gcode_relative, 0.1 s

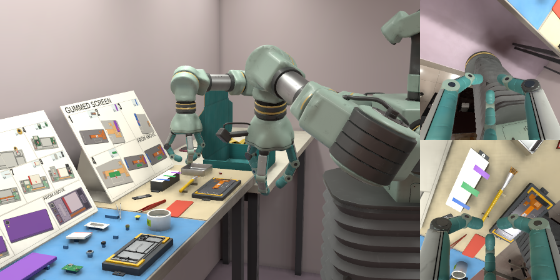R 605 -253 86, 0 0 -100, -98 19 0, 27, tips 0 -22 132, 18 11 133, -18 11 133. L 380 215 165, 0 -26 -97, 68 -71 19, 30, tips 0 23 147, 20 -12 146, -20 -11 146. Camera 416 1206 458, 8 -98 -20, -100 -8 -1

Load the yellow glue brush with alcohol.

T1 G91 G1 X-1.1 Y-0.7 Z-8.8 A0.0 B0.0 C0.0 S27.2
T2 G91 G1 X0.0 Y0.0 Z0.0 A0.0 B0.0 C0.0 S29.8
